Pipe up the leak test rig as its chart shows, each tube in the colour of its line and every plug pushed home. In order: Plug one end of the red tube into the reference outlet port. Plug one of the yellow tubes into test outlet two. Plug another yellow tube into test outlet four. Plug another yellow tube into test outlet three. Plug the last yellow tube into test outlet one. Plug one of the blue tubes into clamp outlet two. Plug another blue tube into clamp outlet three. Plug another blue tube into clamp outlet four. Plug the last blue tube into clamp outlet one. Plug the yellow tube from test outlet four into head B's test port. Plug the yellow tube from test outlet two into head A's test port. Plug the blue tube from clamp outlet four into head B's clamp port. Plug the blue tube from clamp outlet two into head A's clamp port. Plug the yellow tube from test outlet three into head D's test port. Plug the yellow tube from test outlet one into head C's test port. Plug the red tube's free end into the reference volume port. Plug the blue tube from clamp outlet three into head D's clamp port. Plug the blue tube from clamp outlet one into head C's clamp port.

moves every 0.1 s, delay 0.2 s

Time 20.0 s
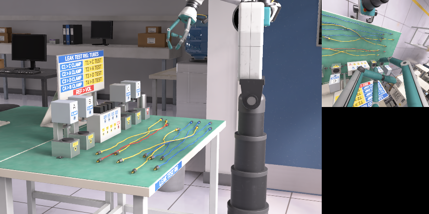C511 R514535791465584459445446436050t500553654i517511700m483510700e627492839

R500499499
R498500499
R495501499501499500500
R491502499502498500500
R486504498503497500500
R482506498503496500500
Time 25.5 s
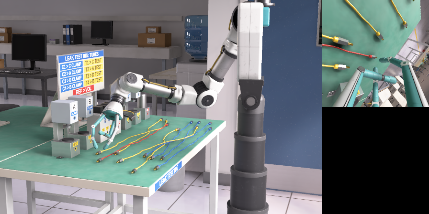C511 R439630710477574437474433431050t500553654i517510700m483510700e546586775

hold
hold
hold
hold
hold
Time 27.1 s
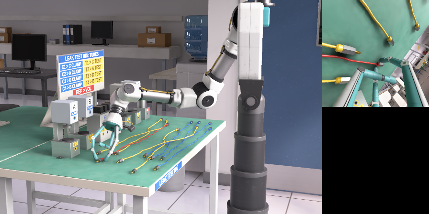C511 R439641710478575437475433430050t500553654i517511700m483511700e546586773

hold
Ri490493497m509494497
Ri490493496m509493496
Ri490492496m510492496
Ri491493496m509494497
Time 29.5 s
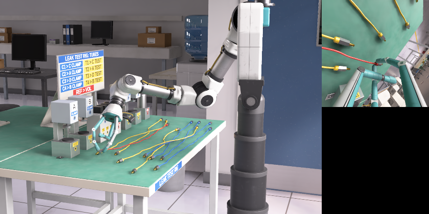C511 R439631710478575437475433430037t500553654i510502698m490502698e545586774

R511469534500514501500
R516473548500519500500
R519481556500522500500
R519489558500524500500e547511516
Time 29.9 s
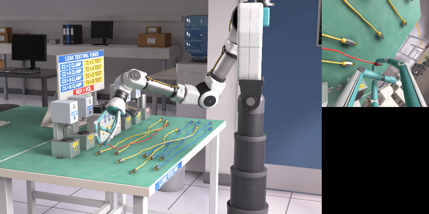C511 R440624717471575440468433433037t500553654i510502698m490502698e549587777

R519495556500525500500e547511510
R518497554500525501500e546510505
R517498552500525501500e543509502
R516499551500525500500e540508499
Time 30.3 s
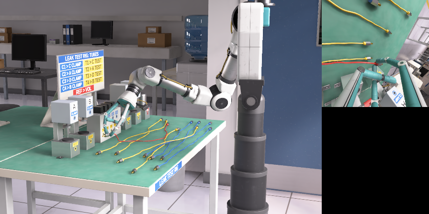C511 R445621737456574450451433444037t500553654i510502698m490502698e563590783

R516499549500525500500e536507496
R515499549500525500500e533506492
R515499548500525500500
R515499548500525501500
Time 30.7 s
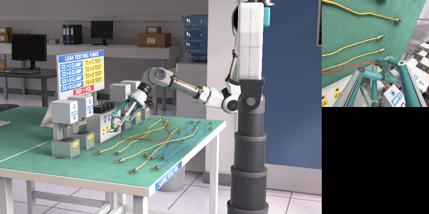C511 R449621755444574464438433460037t500553654i510502698m490502698e577593783

R515499547500525501500
R515499548500525500500
R515499549501526500500
R515499550501526500500
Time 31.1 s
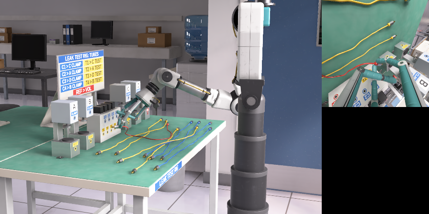C511 R453621773435574480429432479037t500553654i510502698m490502698e586595779

R515500551501525500500
R515499554501525501500e506505482
R516502557500525500500
R515507558500525500500
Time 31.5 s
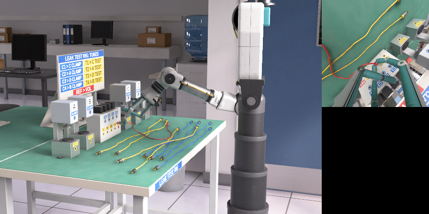C511 R458621791432574500426432500037t500553654i510502698m490502698e591596774

R510518550501522500500
R502527539501519500500
R493529525
R488523515501507500500
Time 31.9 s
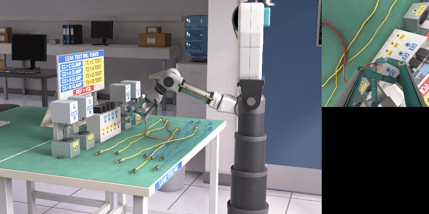C511 R462624810434574517429432520037t500553654i510502698m490502698e592597769

R490514507
hold
hold
R500499499
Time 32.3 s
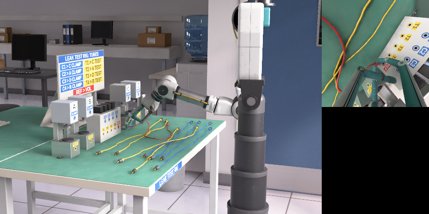C511 R459632816436574523431432525037t500553654i510502698m490502698e588598766

hold
hold
hold
R501501499502500507500
R502502499504500512500
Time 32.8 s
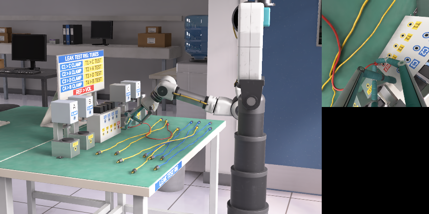C511 R458632817436574523431432525037t500553654i510502698m490502698e587598766

R503503499504500512500
R502500499
R500499499502500503500
R500499499
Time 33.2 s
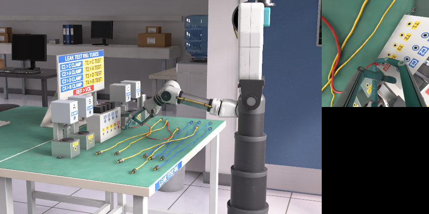C511 R458633817429566525438425523037t500553654i510502698m490502698e592598763

hold
hold
R499499500
R496499501
R495498502
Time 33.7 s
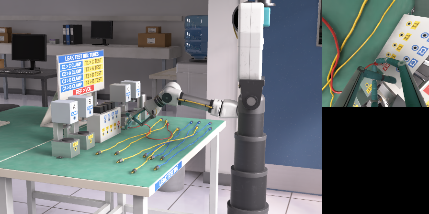C511 R458633817428565526439424522037t500553654i510502698m490502698e593598762

R495498501
R496498501
R496498500
R496498501
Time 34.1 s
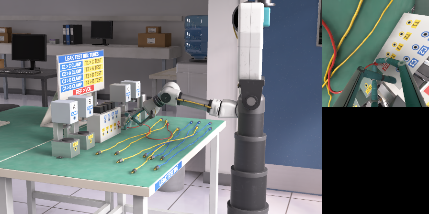C511 R457633818428565526439424522037t500553654i510502698m490502698e591598763

R496497501
R496497501
R496497501
hold
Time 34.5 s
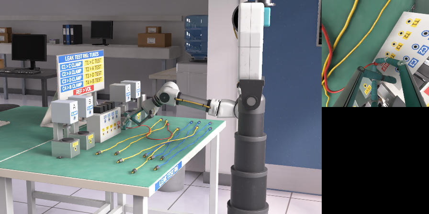C511 R455633818428565526439424522036t500553654i510500697m490501697e590598763

hold
hold
R497498499498500497500
R496496498497501493500
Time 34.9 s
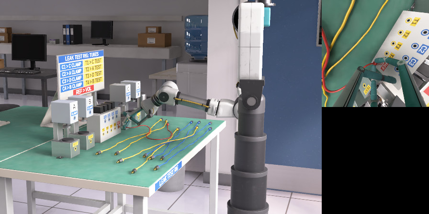C511 R455632818429565526439424522036t500553654i510498696m490499697e589598764

R495495498496501489500
R495495498496501489500
R496496498497501491500
R498497499498500495500
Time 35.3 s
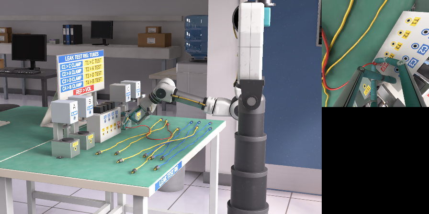C511 R454632818434571525433430525036t500553654i510498696m489499697e586598765

hold
hold
hold
Ri487502499m514502499
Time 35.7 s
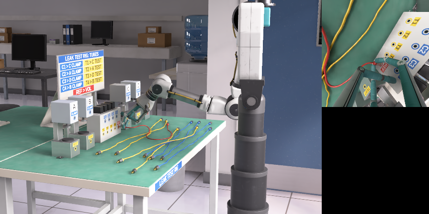C511 R454632818439575523429434527036t500553654i510498697m490498696e581597767

Ri484506499m516507500
Ri483506499m516507500
Ri480505496m519505497
Ri477502493m523502493
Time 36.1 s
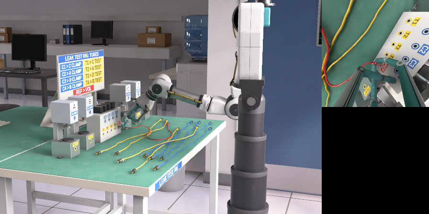C511 R454632818439576523429435527036t500553654i509501699m490500699e581597767

Ri477502492m524502492
hold
hold
hold
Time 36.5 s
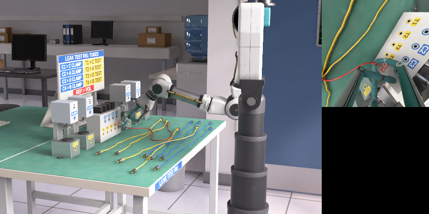C511 R454632818439576523429435527035t500553654i509501700m490501700e581597767

hold
R497498500
R495497500
R493497501
R491497502
R490496503
R489496503i489500496m513501495
R489497503i482503494m519504494
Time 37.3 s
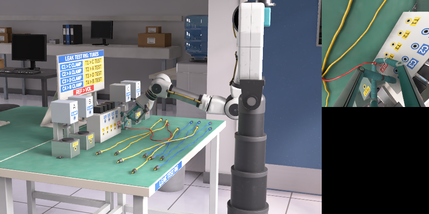C511 R454632818439576523429435527035t500553654i509500699m490499699e580597768

Ri479503493m522503493
R493498501i477502492m523502492
hold
hold
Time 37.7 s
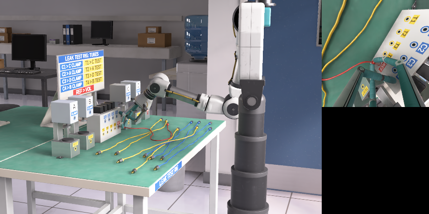C511 R452631818439576523429435527037t500553654i509494697m490494697e578597769

hold
R499499499
R502500498
R504501497
R505501497
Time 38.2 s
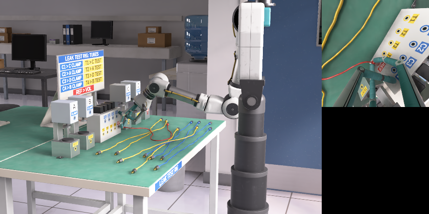C511 R451631819439576523429435527037t500553654i509494697m490494697e577597769

hold
hold
hold
hold
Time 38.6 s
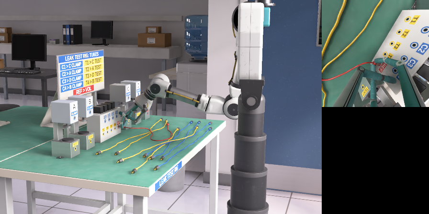C511 R452632818439575523429434527035t500553654i508498697m490497698e579597768

Ri508504498m492505499
Ri507504498m493504498
Ri507503498m493503498
Ri510507501m491506501
Ri505506503m496506503
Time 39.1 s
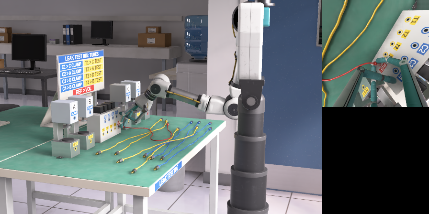C511 R452632818439575523429434527042t500553654i514502696m485502696e579597768

Ri501506503m500506503
Ri498503503m503503502
Rm503502501
Ri499500501
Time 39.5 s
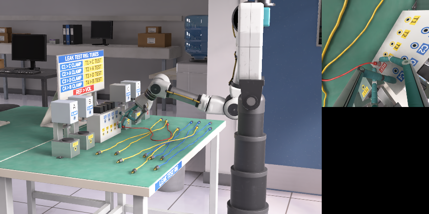C511 R452632818439575523429434527051t500553654i519509698m481508699e579597768

Ri499500500
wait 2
R510489499
R520481501500501500500
R530477512500507500500
R535479525500514500500
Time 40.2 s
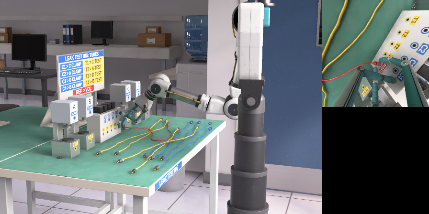C511 R453631818439575523429434527049t500553654i518510700m483510699e580597768

R532486535500519500500
R528492541500523500500
R524496541500525500500
R521497539501525500500
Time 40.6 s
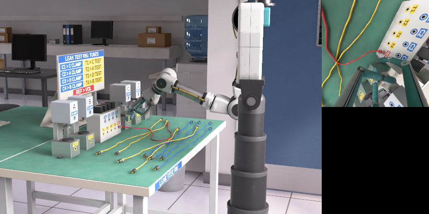C511 R463625825441575530433434535049t500553654i518510700m483510699e584598767

R519498537501525500500
R518498536501525500500
R517499534501526500500
R517498534501526500500
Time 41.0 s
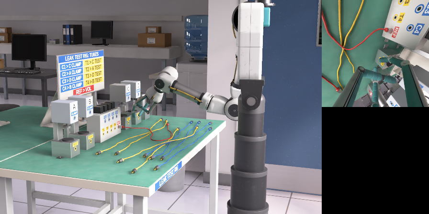C511 R471624840452575545445434552049t500553654i518510700m483510699e580598763

R516498533501526500500
R516498534501525500500
R516498534501525500500
R516498534501525500500
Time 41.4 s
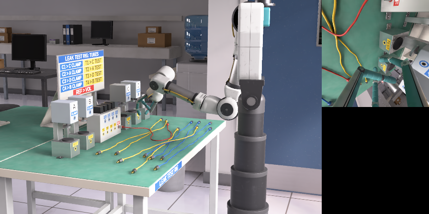C511 R477624853467575557463434565049t500553654i518510700m483510699e572597761

R516498535501525500500
R516498536501525500500
R517498537501526500500
R517498539501526500500
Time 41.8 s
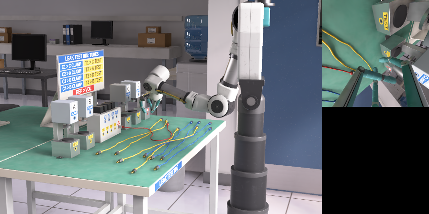C511 R483624865484575564483434573049t500553654i518510700m483510699e562595763

R518498541500525500500
R519500542500525500500e473479535
R519505542500524500500
R518512539501522500500
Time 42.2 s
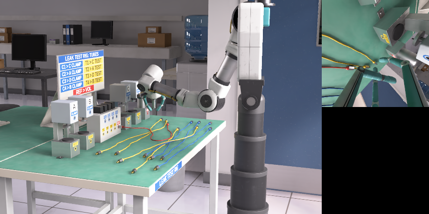C511 R490624878503575566504434575049t500553654i518510700m483510699e552590769

R513518527501515500500
R507521514501509500500
R504515504
hold
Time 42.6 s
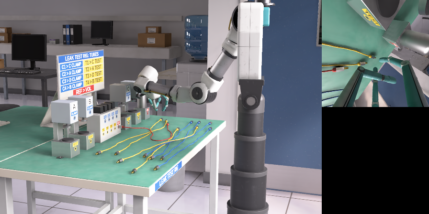C511 R496627890519575564521433571049t500553654i518510700m483510699e545583780

R501501499
hold
hold
hold
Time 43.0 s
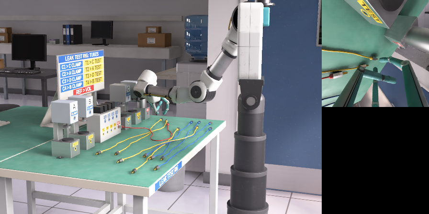C511 R497632893522574563525433570049t500553654i518510700m483510699e544583781

R500509498
R500519498499499500500
R500524498
R501520498
R501512498
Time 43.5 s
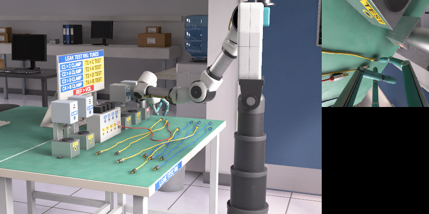C511 R497635892522574563525433570049t500553654i518510700m483510699e544583781

R501505498
hold
hold
hold
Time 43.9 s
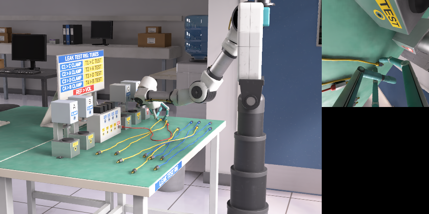C511 R497640892522575563524434571049t500553654i518510700m483510699e545583782

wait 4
R501497498
hold
hold
hold
Ri494497501m505497501
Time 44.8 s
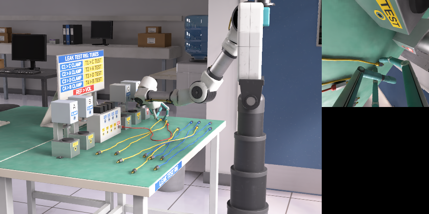C511 R497640892522575563524434571049t500553654i518510700m483510699e545583781

Ri491495498m509495498
Ri491495498m509495498
Ri489494496m510494496
Ri489494496m510494497
R500499499m510495496
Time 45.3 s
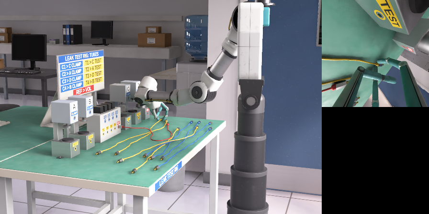C511 R497640892522575563524434571039t500553654i511506699m489506699e545583781

Ri490496496
Rm510497497
Ri491497497
hold
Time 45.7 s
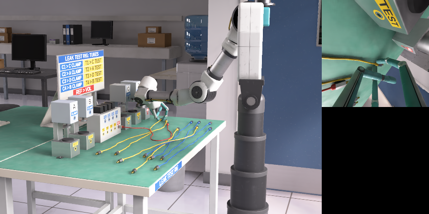C511 R497640892522575563524433571037t500553654i510504698m490504698e545583781

hold
R501499499
R501497499
R501495499
R501492499
R501487499
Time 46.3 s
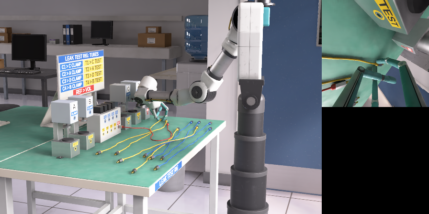C511 R497640892522575563524434571037t500553654i510503698m490504698e545583781

R501483499
R500478499
R500475499
R501480499
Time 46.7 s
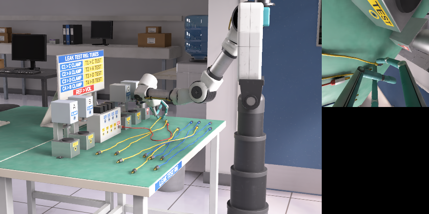C511 R497636892521575563524434571037t500553654i510503698m490503698e545583781

hold
hold
hold
hold
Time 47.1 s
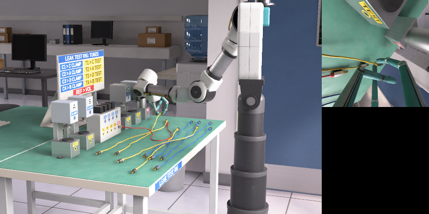C511 R497631892521575563524434571037t500553654i510503698m490503698e544583781

R497486490500497500500
R494475479500493500500
R488470462500487500500
R484473449500482500500
R480482440501479500500
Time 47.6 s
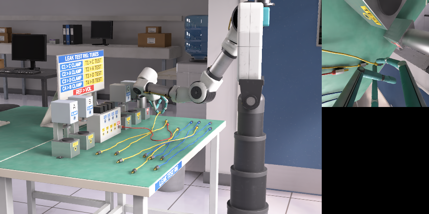C511 R496628890520575563522434572037t500553654i510503698m490503698e545584779

R479490436500477499500
R479496437500476499500e527518464
R480498439500475500500e529515469
R481499442500475500500e530513472
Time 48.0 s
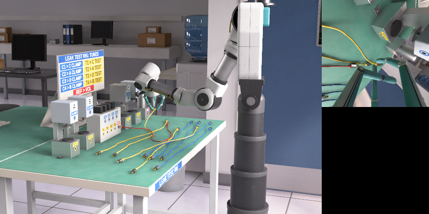C511 R489621873505575566506434575037t500553654i510503698m490503698e551590766

R481499443500475500500e528511475
R481498445500476500500e527509478
R481499446500476500500
R482499447500475500500
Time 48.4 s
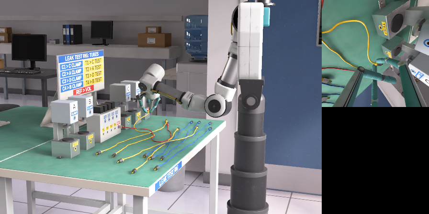C511 R481621853487575565484433573037t500553654i510503698m490503698e560595755

R482499447499475500500
R482499446499475500500
R481499446499475500500
R480499446500475500500
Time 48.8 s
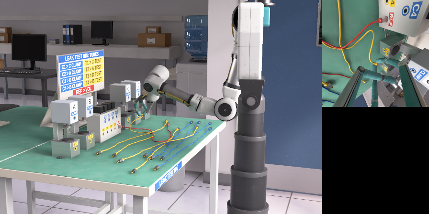C511 R473621835469575559464434566037t500553654i510503698m490503698e569597749

R480499445500475500500e519503500
R479499443500475500500
R478499441500475500500
R477503439499475500500
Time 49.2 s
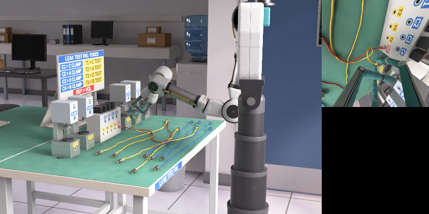C511 R466621817454575548447434553037t500553654i510503698m490503698e576598746

R476507440499476500500
R477518451499479500500
R479528466499483500500
R480529483500489500500
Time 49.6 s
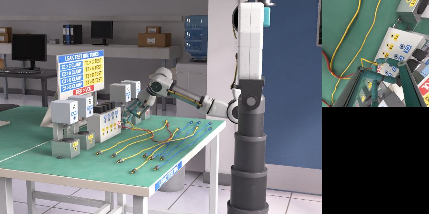C511 R457622797443575533434434537037t500553654i510503698m490503698e579599746

R482523495
R487513500
hold
hold
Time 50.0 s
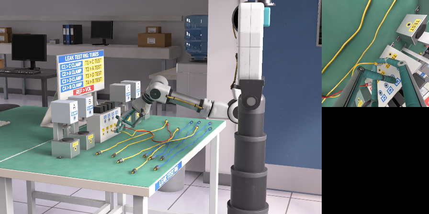C511 R451630788439576525429435527036t500553654i510502698m490503698e579599748

hold
hold
R498497500
R497496501
R496496501
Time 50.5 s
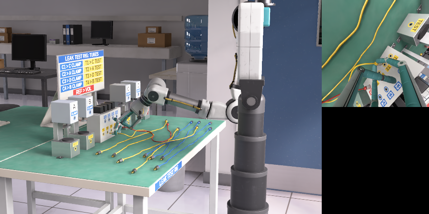C511 R448633788439576524429434526036t500553654i510502698m490503698e578598748

hold
R498498500
R498499500
R497499501
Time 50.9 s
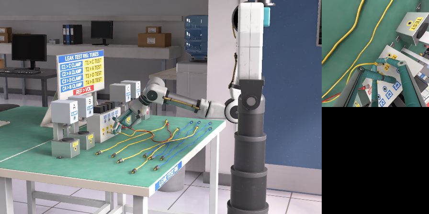C511 R447632789439576524429434526036t500553654i510502698m490503698e577598749

R496499501
R496498501
R496498500
R496497501
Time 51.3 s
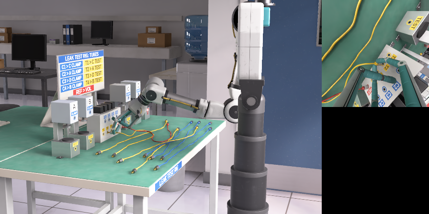C511 R446632789439576524429434526036t500553654i510502698m490503698e576598749

R495498501
R495497501
R495498501500500501500
hold
